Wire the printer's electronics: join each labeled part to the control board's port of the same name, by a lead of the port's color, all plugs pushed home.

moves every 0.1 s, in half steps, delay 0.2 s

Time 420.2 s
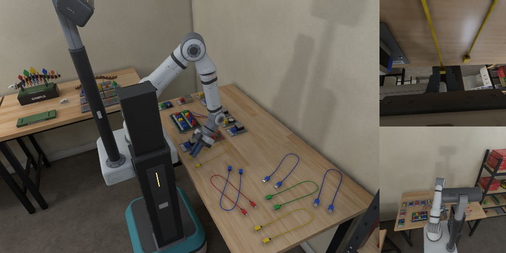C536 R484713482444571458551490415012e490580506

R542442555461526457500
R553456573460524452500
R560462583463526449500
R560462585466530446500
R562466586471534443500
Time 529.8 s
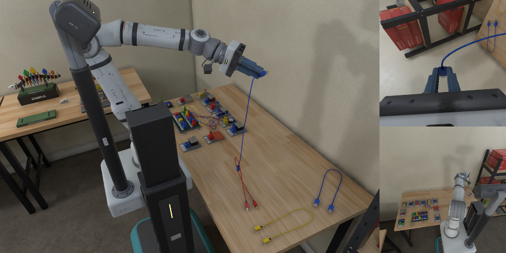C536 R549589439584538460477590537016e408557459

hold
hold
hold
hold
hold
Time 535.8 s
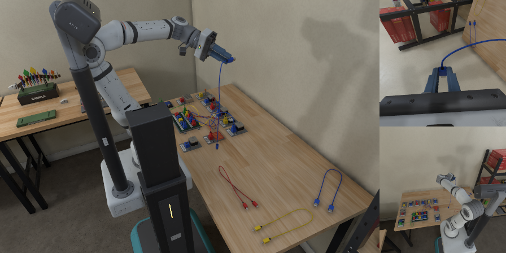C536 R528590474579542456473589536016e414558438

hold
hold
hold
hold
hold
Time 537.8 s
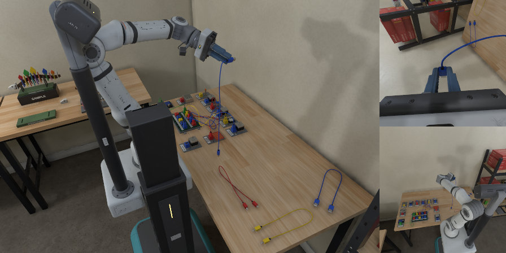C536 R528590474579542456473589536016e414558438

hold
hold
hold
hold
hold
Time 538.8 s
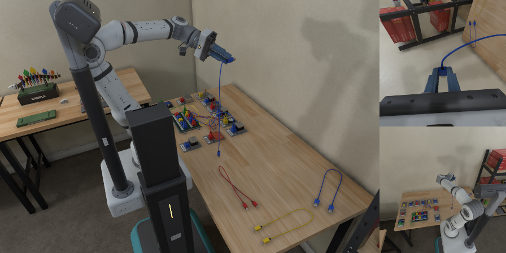C536 R528590474579542456473589536016e414558438

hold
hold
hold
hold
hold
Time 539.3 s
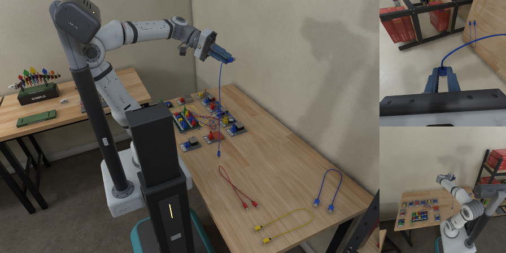C536 R528590474579542456473589536016e414558438

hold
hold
R503512511499500504500
R507528525495498509500
R515544540491498516500
R517556547487500521500
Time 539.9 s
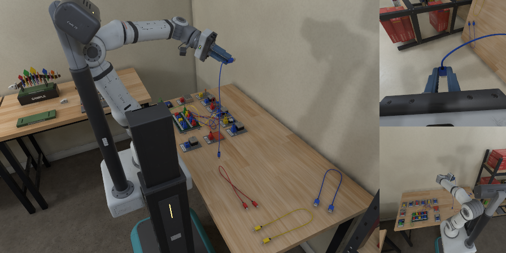C536 R529592477578544456470589535016e416557439

R508574544483500528500
R495592538479500533500
R477606528476498537500
R465612527471498539500
R448602534472492537500
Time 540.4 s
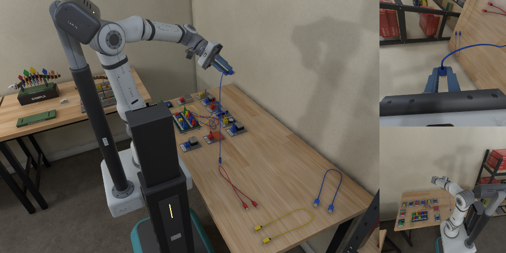C536 R529613487566554448448583520016e431553452

R434584547475484534500
R421572555476480530500
R417568560474478530500
R425566574470480529500
R437566585468482528500
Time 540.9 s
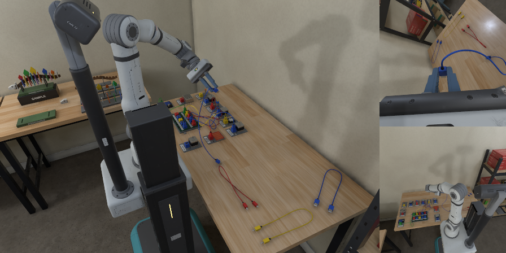C536 R512635499557558442425566493016e440553464

R442566595469484526500
R443566598472486525500
R441566597473490521500
R444566596475492520500
R443568598478494518500
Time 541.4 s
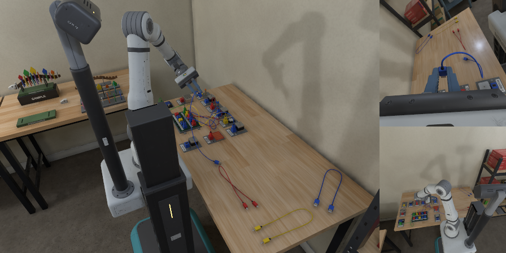C536 R496652522553553434416542467016e447559494

R443566598480496517500
R441566597485498516500
R443568598487500517500
R443568598491500516500
R443568598493500517500
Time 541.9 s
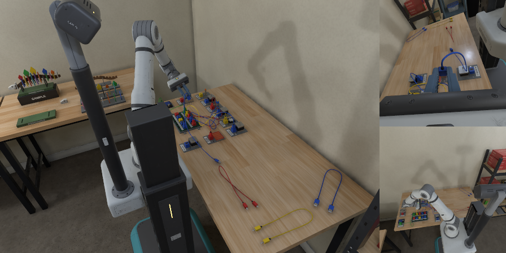C536 R482669547547548426412523459016e446576524

R444568596497502516500
R445568592497502516500
R455566580498504514500
R464564562498504514500
R479560535495506511500
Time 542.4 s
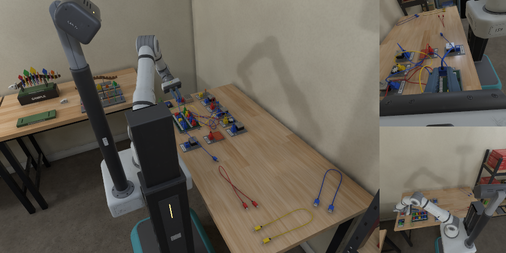C536 R467686570539550423409508459016e441598544

R491554516493506508500
R498544506496504505500
R499532502
R500518500500500500500
R500506500500500500500
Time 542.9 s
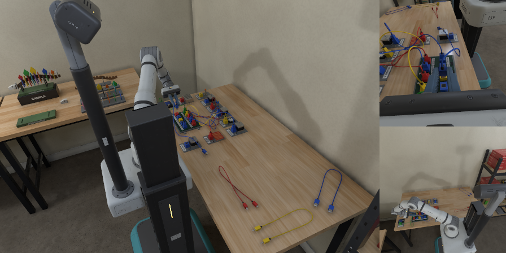C536 R464699575533549419407500462016e441611551

hold
hold
hold
R504510501
R505522504
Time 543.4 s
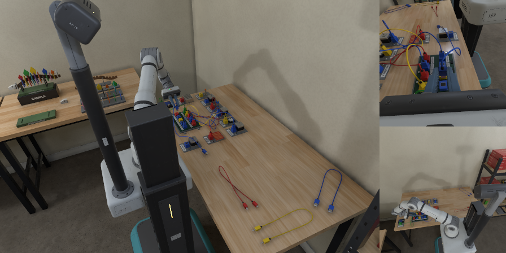C536 R464700575533549419407500462016e441611552

R505534504
R501538502
R500538500
R500530500
R500522500
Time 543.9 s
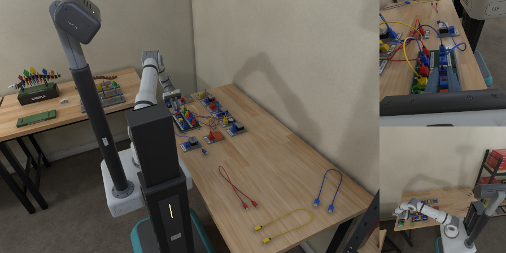C536 R465708576533549419407500462016e442618554

R500516500
R500514500
R501512498
R501510498
hold
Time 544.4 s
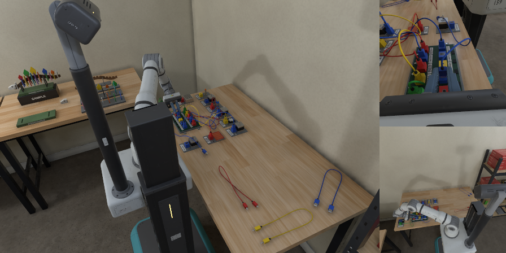C536 R465712576533549419407501462016e442621555

hold
R501512498
R501520498
R501524498
R501528498
R501522498
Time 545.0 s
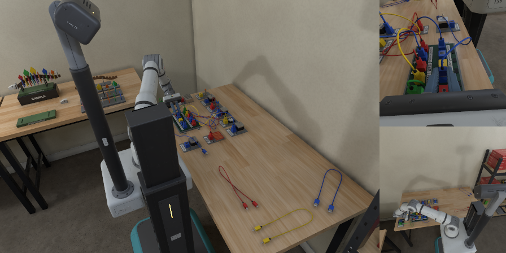C536 R465713576533548419407501462016e442623556

hold
hold
R501512498
R501504498503500503510
R501502498503500503509
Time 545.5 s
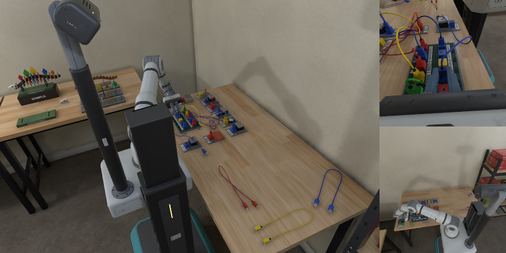C536 R465714576534548419407501462016e442623556

hold
hold
R499494502
R497482510
R493466517502502501506
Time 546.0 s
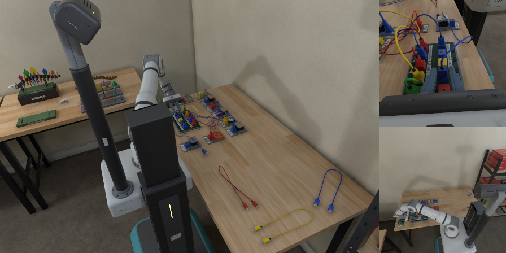C536 R465714576533549419407500462025e442622556

R489452524508506507500
R488444526519512512500
R488440519533524521500
R489442507542536527500
R496448486541544529500
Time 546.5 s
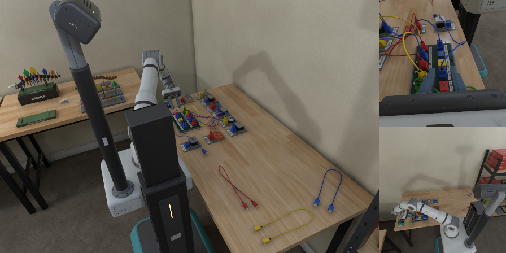C536 R463704581525558423405498468031e443615553

R504456468537550530500
R510470455532556526500
R516480448526560525500
R516490446523562522500
R518496447519564518500
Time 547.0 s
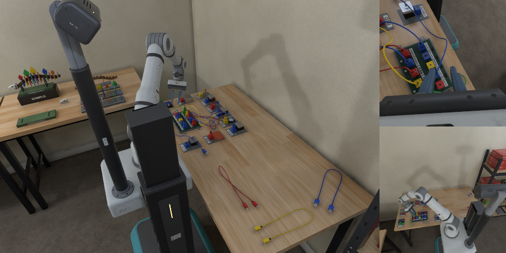C536 R463693573474582449403477512031e458587533

R518500449517566513500
R521500452514566510500
R523500453512566508500
R525498453511568505500
R528498454510568501500
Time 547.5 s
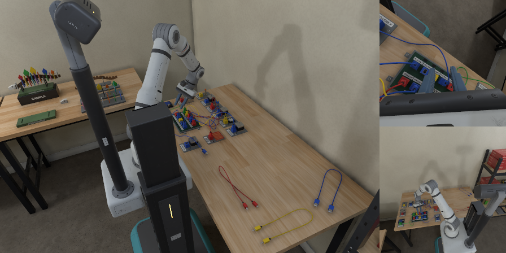C536 R468692560445583487428461558031e469574514

R536498459507568498500
R543500461506568495500
R550500465506568494500
R554498466505568491500
R559496466503568490500
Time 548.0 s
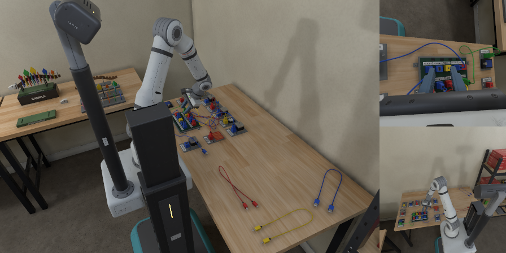C536 R478692549451583527473456586031e472566497

R563496465500566487500
R568498462498566487500
R569502458496568486500
R572504455494568486500
R574504449490568484500
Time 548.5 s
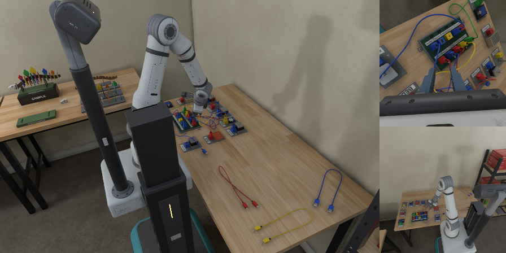C536 R494692539484586548523456587031e468560484

R578502442486568483500
R580498428481564480500
R581496418476556476500
R565504415471542479500
R545518420465528483500
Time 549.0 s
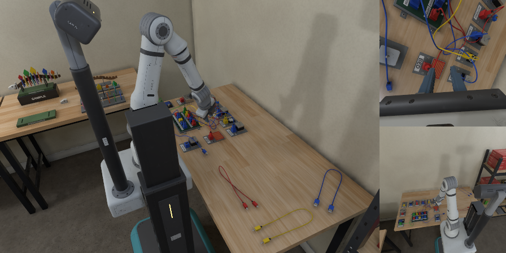C536 R514692522524591534561459567031e463557478

R514544425457522491500
R487566427452522498500
R460572431449530503500
R445564433450536506500
R441550440454536507500
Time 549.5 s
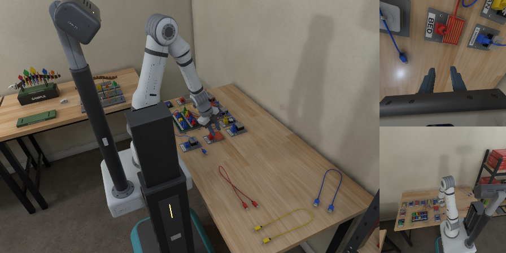C536 R516704502533594492576479562031e471562487

R449536449461532505500
R462526461472524504500
R471518472480516502500
R484510485489508501500
R494504494496504501500
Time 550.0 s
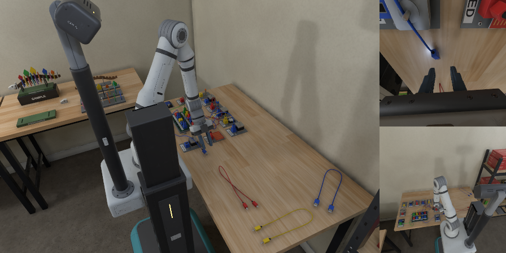C536 R505712491523588458589498545031e477570501

hold
hold
R501500502
R500500506 B498500500
R497500510 B496500500
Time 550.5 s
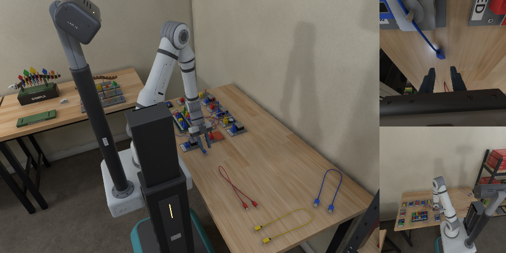C536 R503713489522586454590500543031e478572503

R494500513 B493500500
R492500519 B490500500
R491500522 B488500500
R491500524 B486500500
R488500526 B485500500
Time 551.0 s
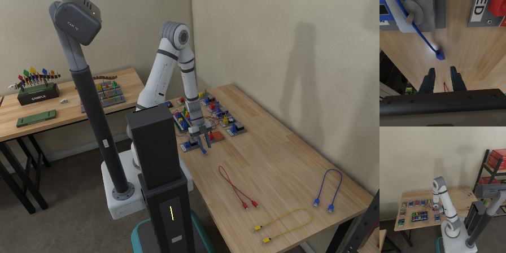C536 R503713490522586454590500543031e478572502

R488500526 B485500500
R489500528 B485500500
R489500528 B486500500
R489500522 B487500500
R490500518 B489500500
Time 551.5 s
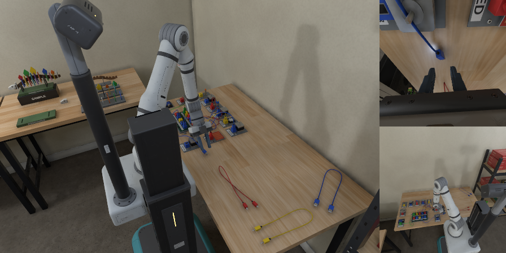C536 R504713490522586454590500543031e477573499

R494500513 B492500500
R498500508 B495500500
hold
R499500502
hold
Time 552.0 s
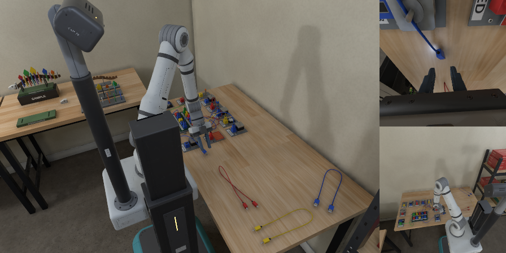C536 R504713489522586454590500543031e477573497

hold
hold
R492506512506478502495
R484516524511458505500
R483526522512454508500
R490534512510464509500
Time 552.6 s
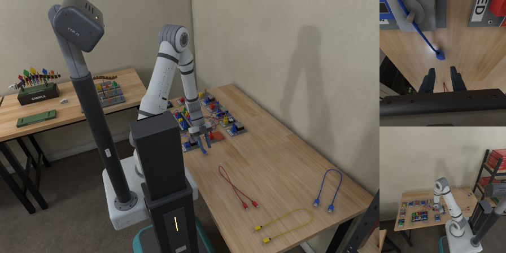C536 R503714491525588459586499552031e475573497

R497530503506480508500
R500520500503494503474
R500510500502500501500
hold
hold
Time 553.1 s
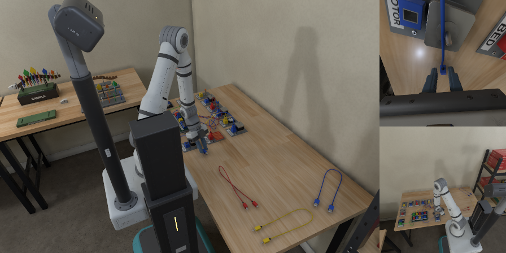C536 R501721493528591470573500568013e477576501

hold
hold
hold
hold
hold
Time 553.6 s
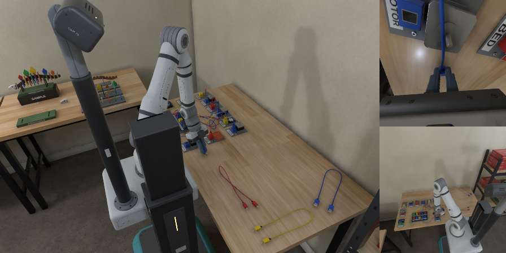C536 R501721493528591470573500568011e477576501

hold
hold
hold
R505484506
R509464511503504497500
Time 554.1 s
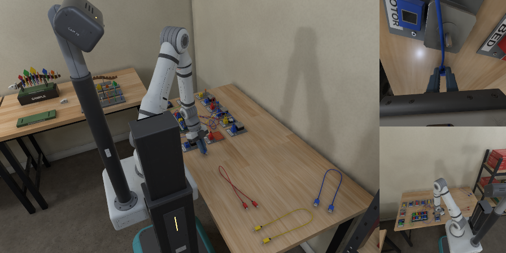C536 R501721493528591470573500568011e477576501

R516442522514514488500
R521428534525524478500
R520414546533530474500
R515408555537532474500
R507418580540530477500
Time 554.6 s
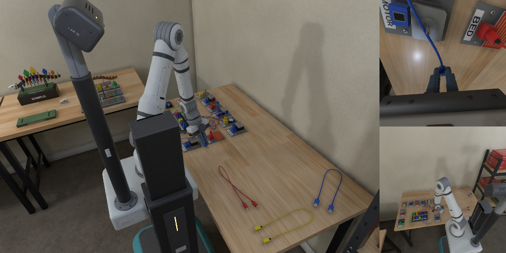C536 R504708499534591478580484558011e468564487

R500436602540526479500
R500460623537526482500
R502478632536530486500
R509490636536534490500
R513494638538536493500
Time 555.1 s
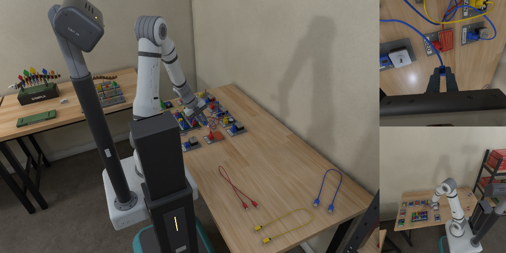C536 R506692523549587497585454525011e459561483

R514494638540538493500
R515494636542538494500
R515494636544538494500
R515494636545538497500
R515494636544540499500
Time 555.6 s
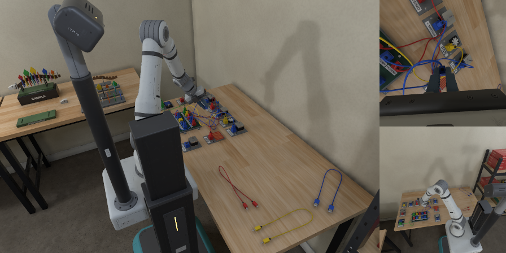C536 R509690559555583509582447479011e459569500

R515494636546540499500
R515494636548540500500
R515496636550540501500
R515498630549538502500
R513500621547534504500
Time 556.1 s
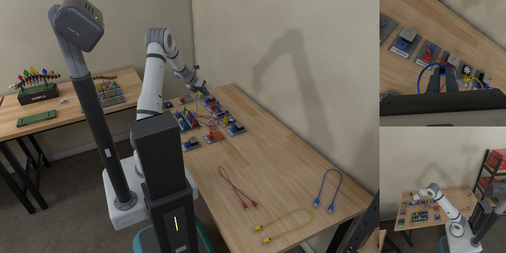C536 R513688594562576521566465433011e460583517

R512512600540528506500
R510528576532524505500
R508544544522522504500
R504550520513518504500
R502544507508510502500
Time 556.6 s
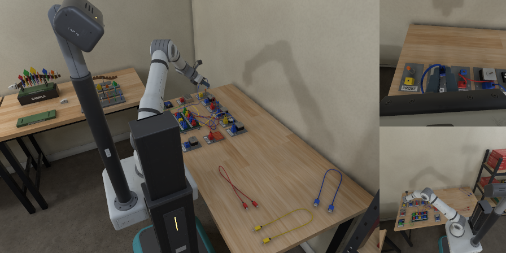C536 R515691620565570529544495410011e461599529

R501534502
R500520500
hold
hold
hold
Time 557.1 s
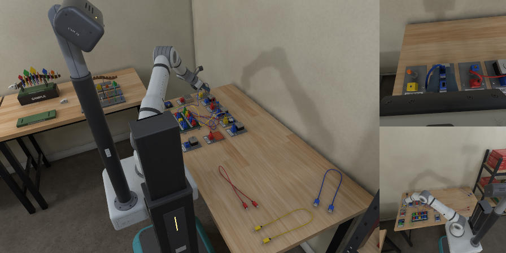C536 R516700622566570528538500408011e461605532

hold
R487508496499500502500
R473520492
R475532492499502502500
R487540496
R496540499
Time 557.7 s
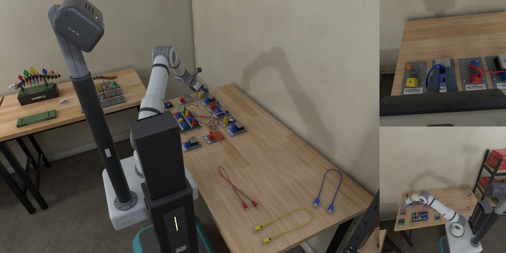C536 R512704621566570527538500408011e460605533

R498532499
R500520500
R501516498
R500514500
R500512500
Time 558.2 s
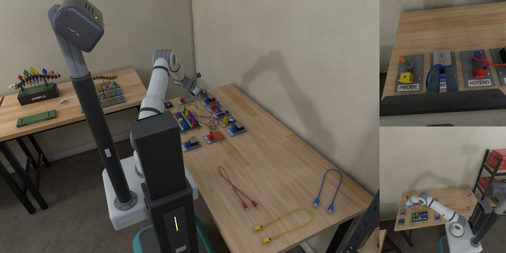C536 R511711620566571527538500407011e460610535

hold
hold
hold
R501510498
R499518498
R501522498
